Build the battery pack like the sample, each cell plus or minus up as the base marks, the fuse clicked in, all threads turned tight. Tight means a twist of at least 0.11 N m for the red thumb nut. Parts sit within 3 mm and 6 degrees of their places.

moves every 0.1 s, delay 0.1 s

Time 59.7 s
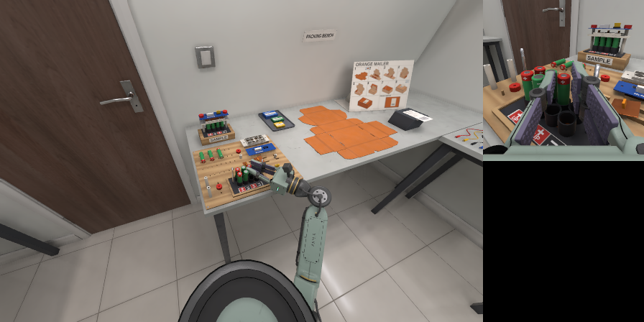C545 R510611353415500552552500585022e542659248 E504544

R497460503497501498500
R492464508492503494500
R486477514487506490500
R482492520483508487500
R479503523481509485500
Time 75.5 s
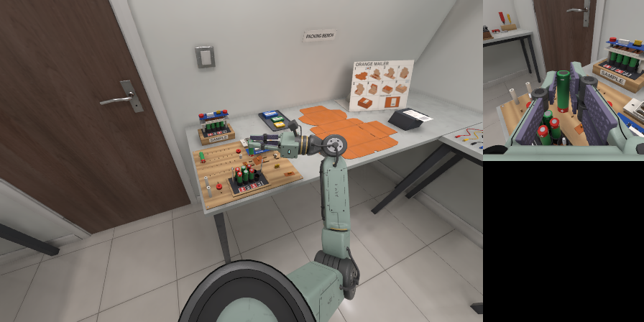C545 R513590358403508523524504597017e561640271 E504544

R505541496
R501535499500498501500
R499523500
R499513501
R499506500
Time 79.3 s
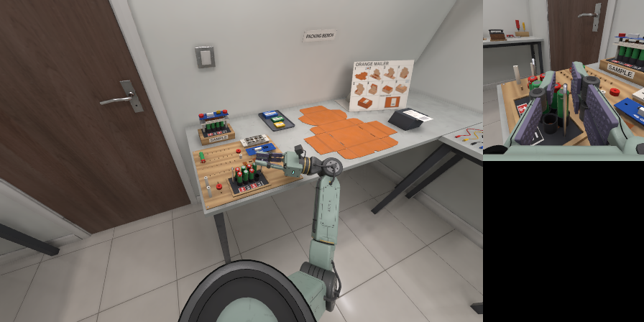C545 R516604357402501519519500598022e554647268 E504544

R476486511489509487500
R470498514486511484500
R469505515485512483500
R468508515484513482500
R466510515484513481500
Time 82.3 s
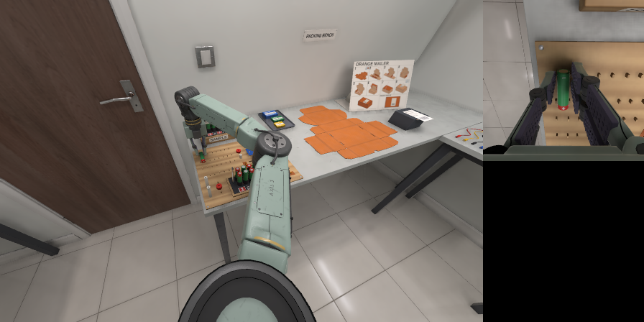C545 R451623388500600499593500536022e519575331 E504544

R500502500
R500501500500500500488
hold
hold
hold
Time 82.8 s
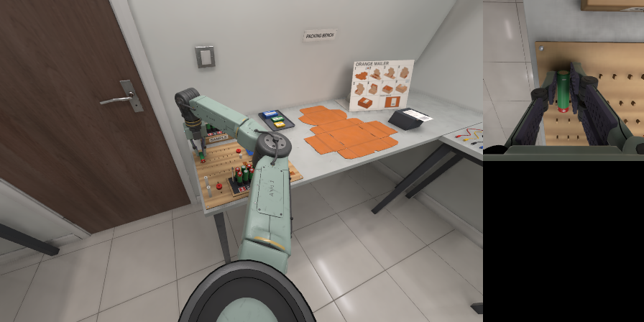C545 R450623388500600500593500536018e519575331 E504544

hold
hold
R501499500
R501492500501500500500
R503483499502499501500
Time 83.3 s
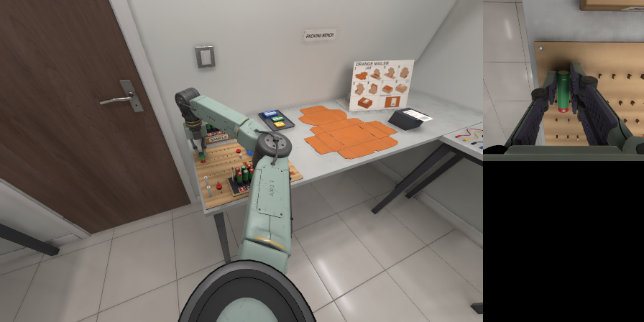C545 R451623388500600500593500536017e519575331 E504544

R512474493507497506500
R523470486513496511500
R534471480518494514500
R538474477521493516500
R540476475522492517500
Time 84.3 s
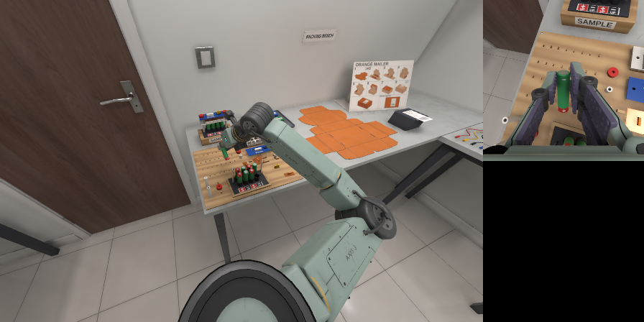C545 R483598368452571552580511559017e574596293 E504544

R541482475522492517500
R541482475523492517500
R542483475523492517500
R541488476522492517500
R537502479520493515500
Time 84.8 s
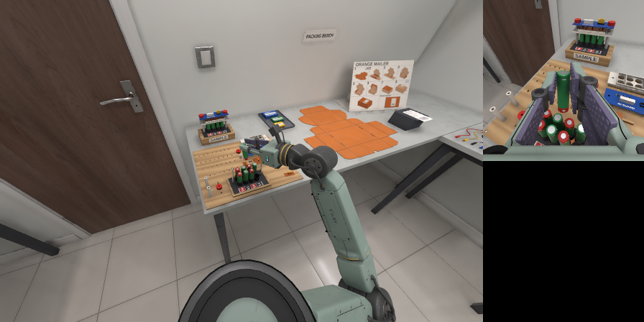C545 R505589355428527564568506573017e574631256 E504544

R533518482518494513500
R521534488511495509500
R508542495505497504500
R501537499
R500525501
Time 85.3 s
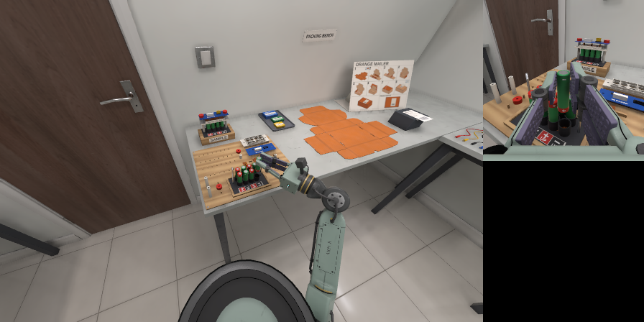C545 R517603348421499562562499579017e543659242 E504544

R500513500
R500507500
hold
hold
hold
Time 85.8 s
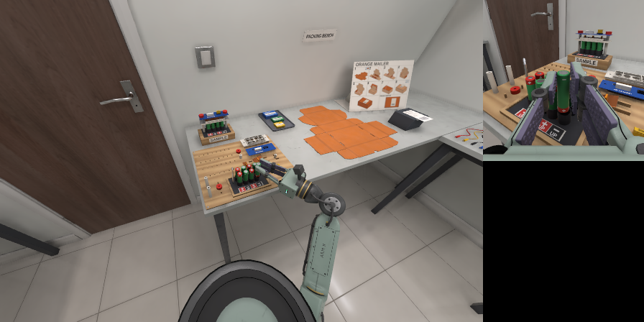C545 R517607348421500561561500579017e540660242 E504544

R499500501
R499502502
R499503503
R500504503500500501500
R500505502
R500505500
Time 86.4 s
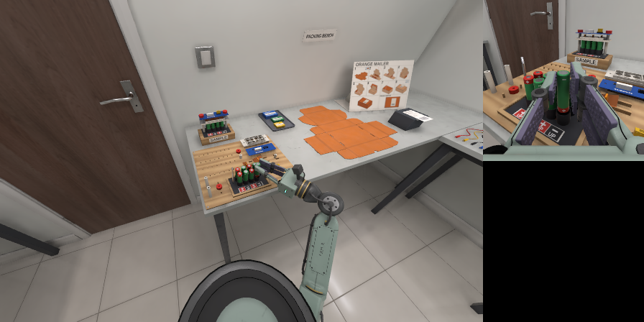C545 R517608349421500561561500579017e540661243 E504544

R499505500
R499506500
R500506500
R500506500
R500505500
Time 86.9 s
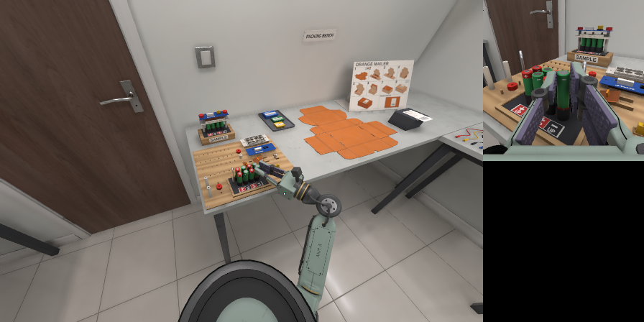C545 R517611349421500561561500579017e537662242 E504544

R500505500
R500505500
R500505500
R500503500
hold
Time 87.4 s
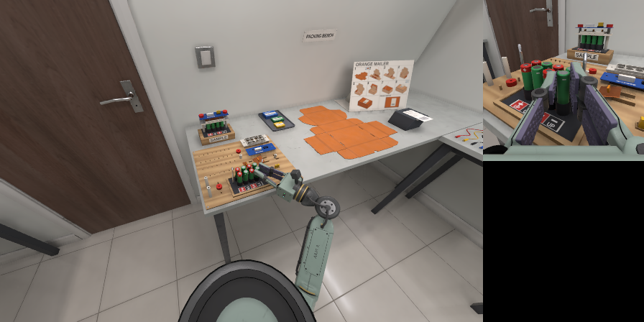C545 R517614349421500561561500579017e534663242 E504544

R500501500
hold
hold
R500501500500499500510
R500501500500499500504
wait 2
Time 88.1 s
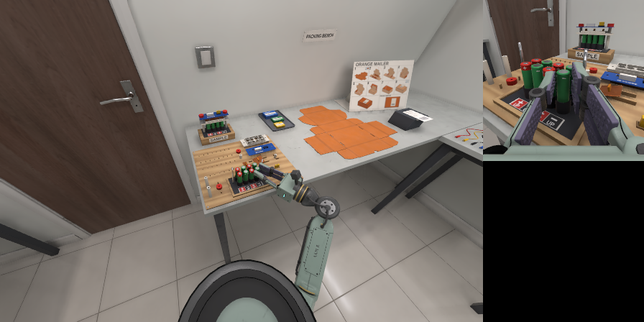C545 R517615349420500560560500580027e534663242 E504544

R502496500
R503488499
R504476498500501499500
R501465498499500498500
R494463497497498494500
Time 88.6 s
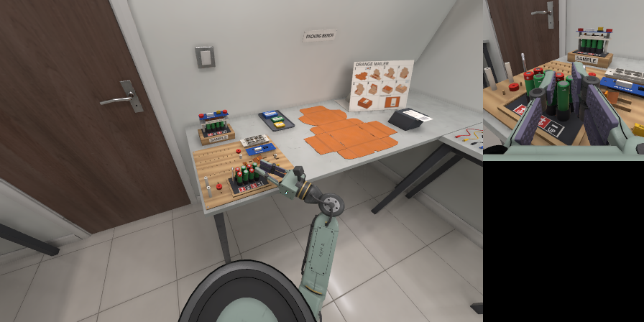C545 R518608349421501561561500579022e539661242 E504544

R486470494495496487500
R479481491493495481500
R476490490491494478500
R474496489490493475500
R474500489490492475500
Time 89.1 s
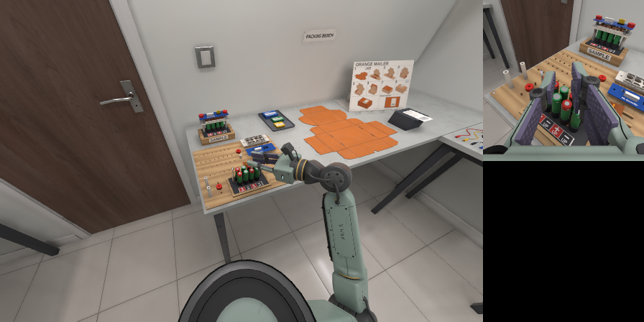C545 R508596345421533551552493585022e566641248 E504544

R473501489490492475500
R473501490490493475500
R471502490490492474500
R471502490490492475500
R471502490489492475500
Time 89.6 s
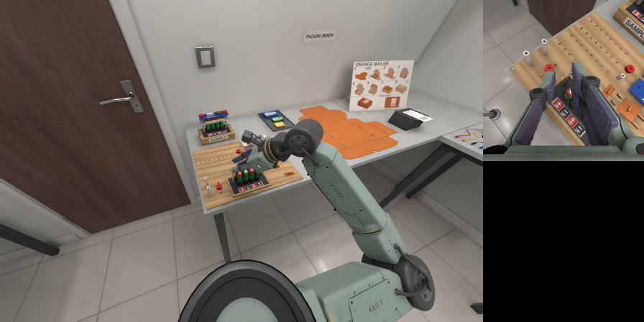C545 R493597339441575531534488593022e583607266 E504544

R471502490489493475500
R470503490490493474500
R471503490490492475500
R472507490490492476500
R474512491491493478500
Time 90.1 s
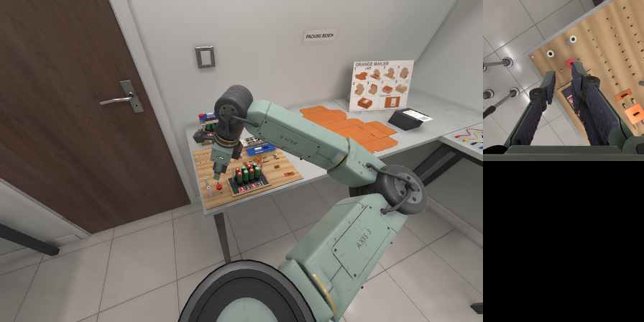C545 R478599334479597508517495598022e573571296 E504544

R480516493494495483500
R489517496497498491500
R497514499499499497500
R500509500
R500504500
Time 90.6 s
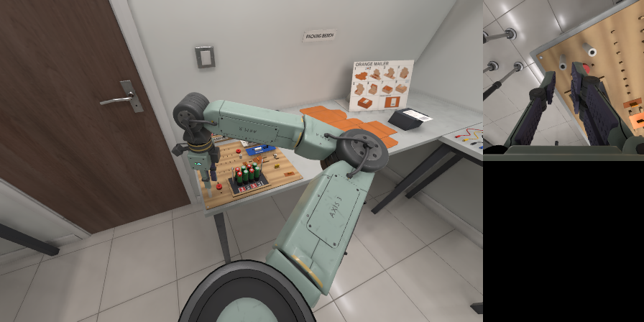C545 R471607331501600500510500599022e558560310 E504544

hold
R500500500
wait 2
R500505500
R500511499
R500514499
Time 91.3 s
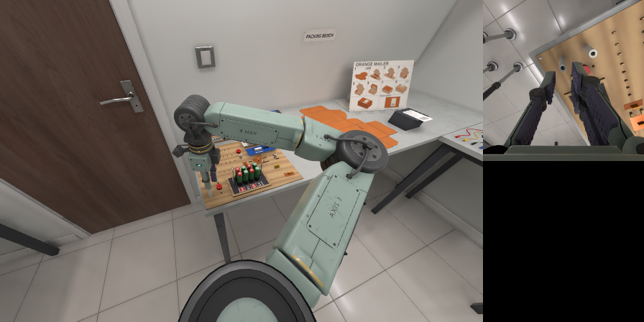C545 R471608331500600500510500599022e558561310 E504544

R500514500
R500512500
R500509500
R500505500
R500502500
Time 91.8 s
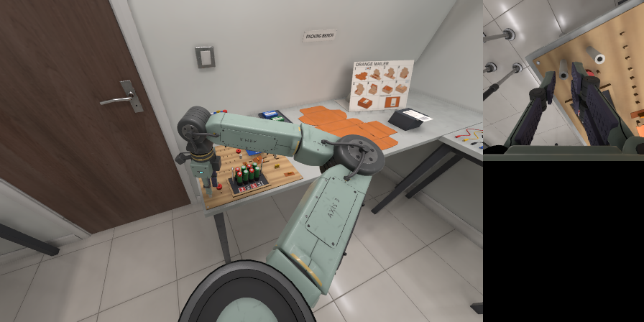C545 R471614331500600500510500599022e558564310 E504544

R500501500
R500501500500500500485
R500500500
hold
hold
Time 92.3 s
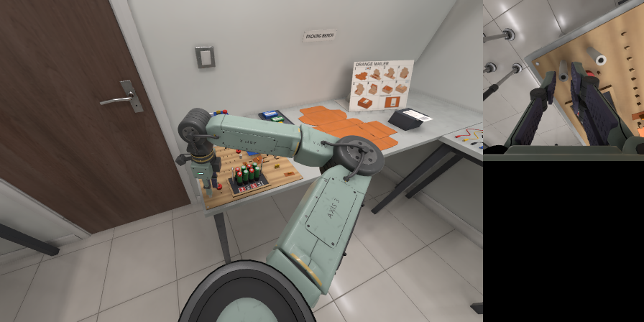C545 R471615331500600500510500599018e559564310 E504544

hold
hold
R500499500
R500491500
R500481500
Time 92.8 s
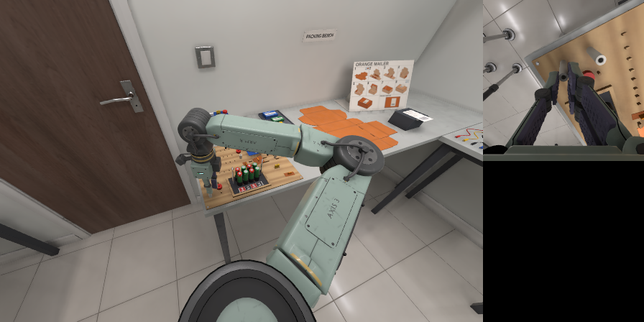C545 R471615331500600500510500599011e559564310 E504544

R500469500
R501460501
R508456504e502468487
R517457508499500500500e507469482
R531467515
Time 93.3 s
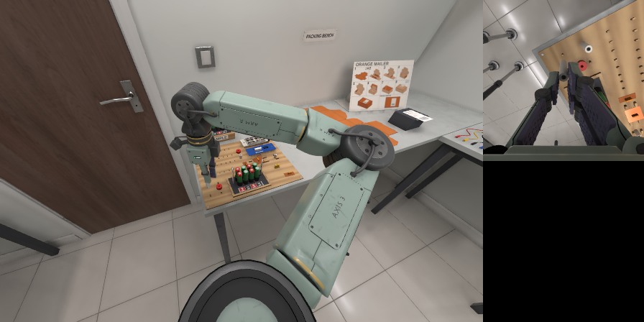C545 R472598332500600500510500599011e558554308 E504544

R541481521
R548491525e522499475
R551496525e520493472
R551497525e518499476
R551498526e515503481
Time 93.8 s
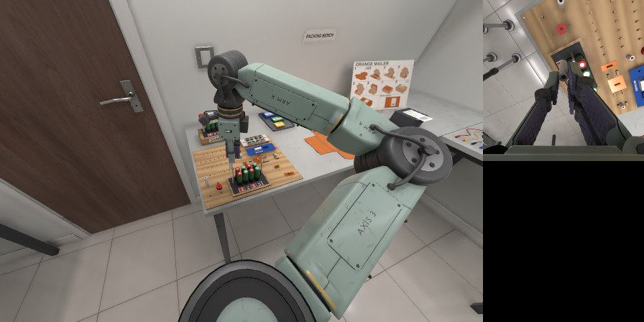C545 R494587343499600499510501599011e568550296 E504544

R549499525e511494480
R545499522e508492483
R534498517e505497490
R522499511
R511500506
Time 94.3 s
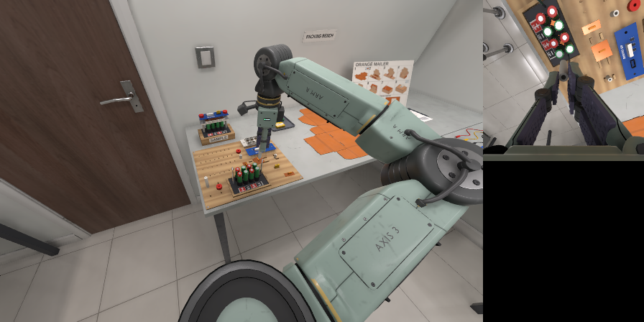C545 R518586355499600499510501599011e573549287 E504544

R506500503
hold
hold
hold
hold
hold
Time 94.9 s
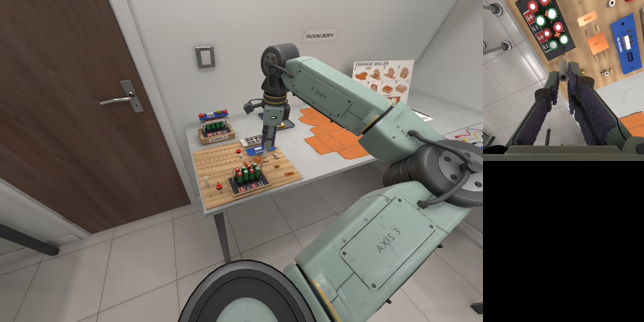C545 R521586356500600500510500599011e573549287 E504544

R499501500
R499503501
R498505501
R498505500
R498505500
R498505500
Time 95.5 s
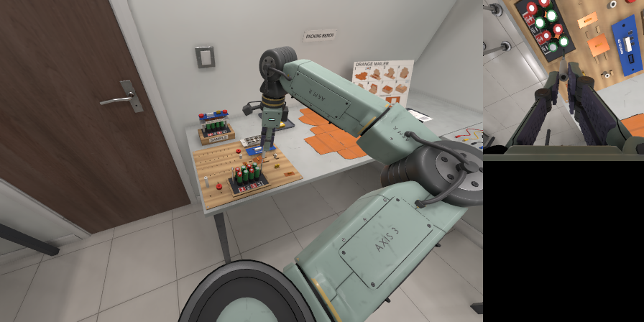C545 R520588356500600500510500599011e573550287 E504544

R498506500
R499506500
R500506500
R500505500
R500505500
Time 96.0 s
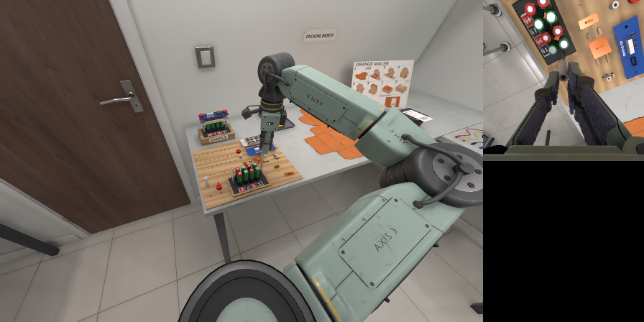C545 R520591357500600499510501599011e574551288 E504544

R500504500
hold
hold
hold
R500508501
R500517501
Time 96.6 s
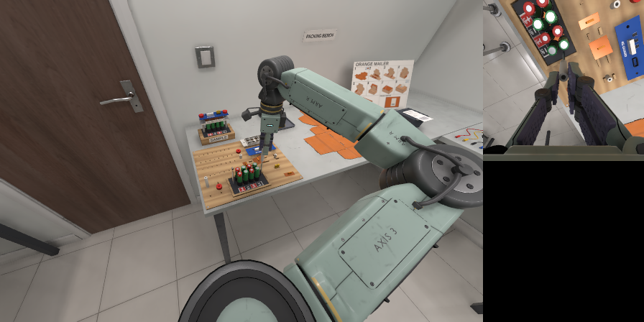C545 R520592357500600500510500599011e574552288 E504544

R500527500
R500532500501500500500
R500534500
R500531500
R500522500
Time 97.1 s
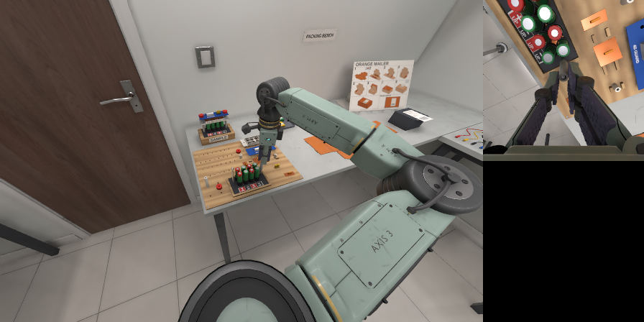C545 R520608357500600500510500599011e577560287 E504544

R500514500
R500508500
R500504500
hold
R500500500
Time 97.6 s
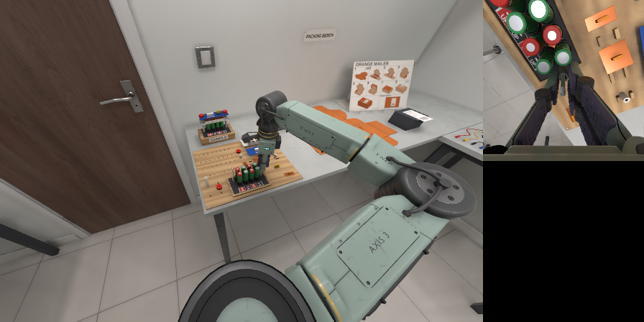C545 R520614357500600500510500599011e577562287 E504544

hold
hold
R500500500500500500510
R500500500500500500504
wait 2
R500496500
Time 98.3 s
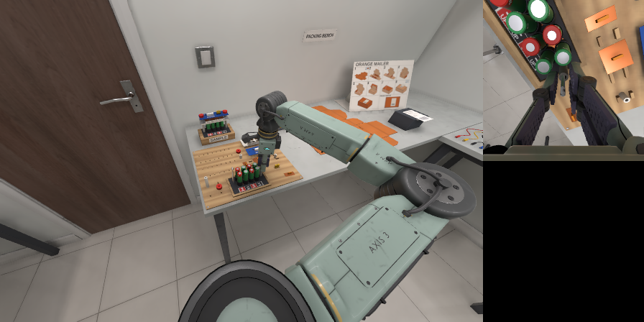C545 R520614357500600500510500599016e577562287 E504544

R500489500
R500477500
R500466500
R496460499500498500500
R489458497500495499500
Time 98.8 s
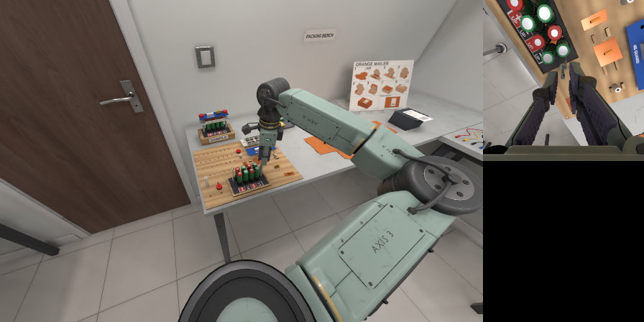C545 R519601357500600500509500600016e575556287 E504544

R477468494500489499500
R464483490500482500500
R454498487499478500505
R450508487499476500500
R450514487500476500500
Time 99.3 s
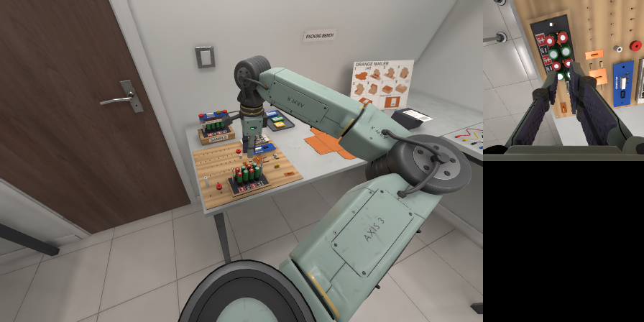C545 R503592352501600500482500598018e570551293 E504544

R450515486500475501500
R450514486500476501500
R450514487500476500500
R452514487500477500500
R455513488499478501500
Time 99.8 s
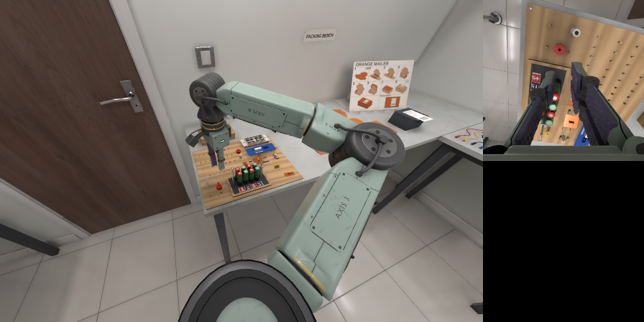C545 R476600345501600501441500581021e559554307 E504544

R466513491499483501500
R481514495500491501500
R493511498501497500500
R499507499500499500500
R500504500
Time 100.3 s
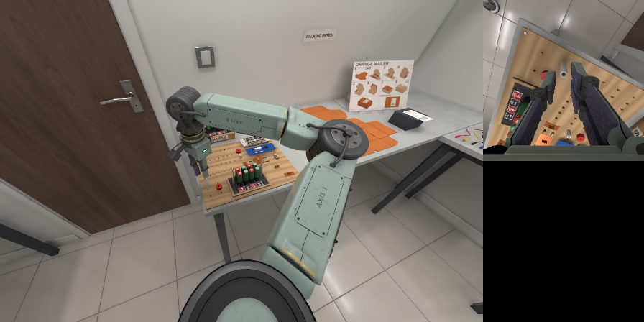C545 R464607341501600500425500567021e550557316 E504544

hold
hold
hold
R500505500
R499510500
R499514500
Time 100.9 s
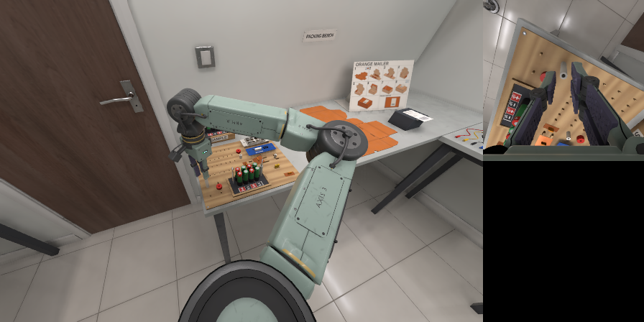C545 R464608341500600500426500567021e550558316 E504544

R500515499
R501512499
R500508500
hold
R500503500
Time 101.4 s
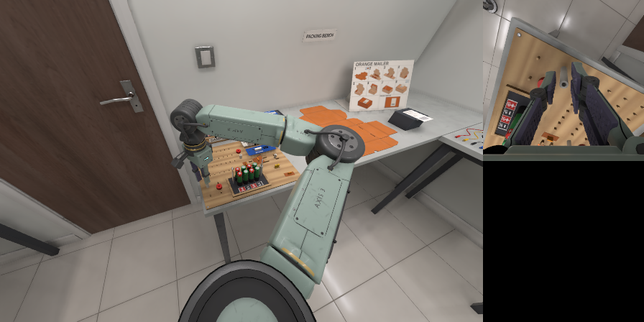C545 R464615341500600500426500567021e550561316 E504544

hold
hold
hold
R500499500500500500486
hold
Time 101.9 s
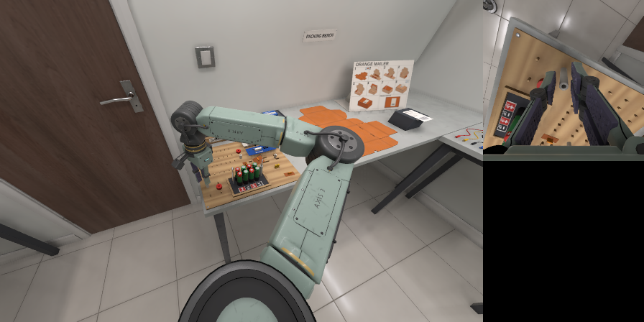C545 R464615341500600500426500567019e551561316 E504544

hold
hold
hold
hold
R500497500
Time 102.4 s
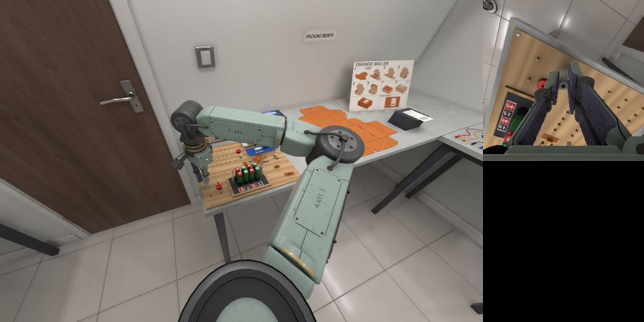C545 R464615341500600500426500567011e551561316 E504544

R500490500
R503479501
R510469502
R520463503
R530463505
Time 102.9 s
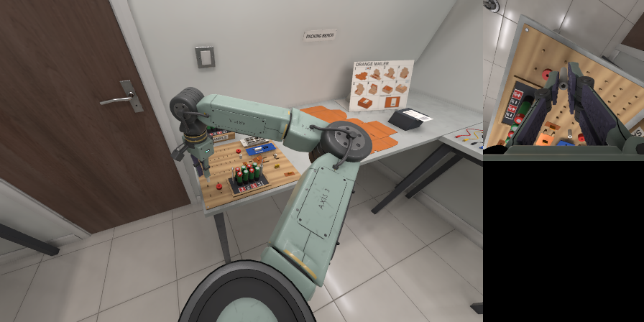C545 R467605342500600500425500567011e551558314 E504544

R536465507500500500500
R538467507e520484476
R535470506e516476474
R529474504e512481479
R521484504e508492487
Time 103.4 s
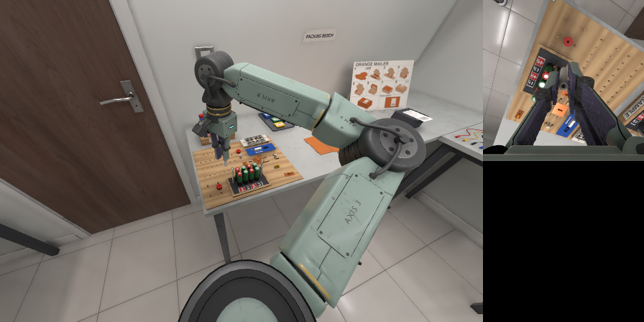C545 R485587345500600500426499567011e561549303 E504544

R512498503
R506506501
R502506500
R500503500
hold
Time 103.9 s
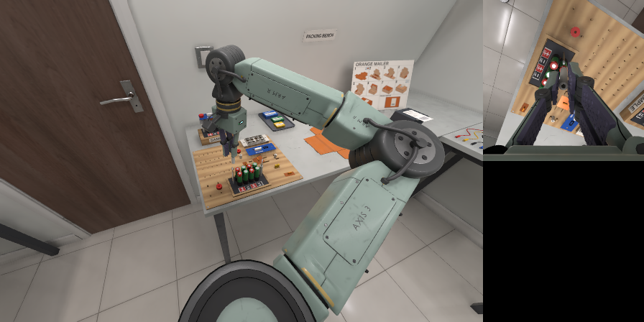C545 R490586346500600500426500567011e564548299 E504544

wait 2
R500501500
R499503499
R499504499
R499504499
R499505499
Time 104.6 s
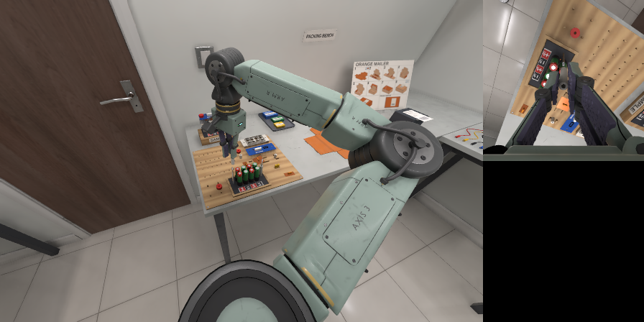C545 R490587346500600500425500567011e564549299 E504544

R499506498
R499506498499500499500
R499505499
R499505500
R499506500
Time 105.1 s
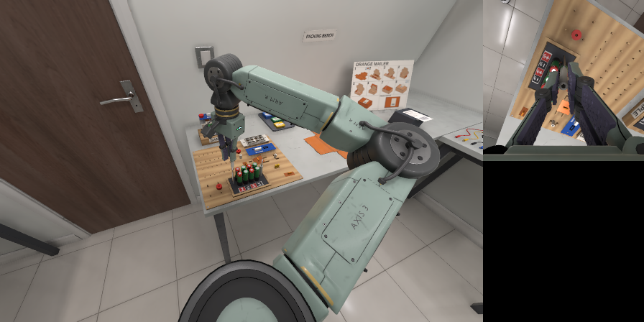C545 R489590345501600499426501567011e564550300 E504544

R500506500
R500504500
R500503500
hold
hold
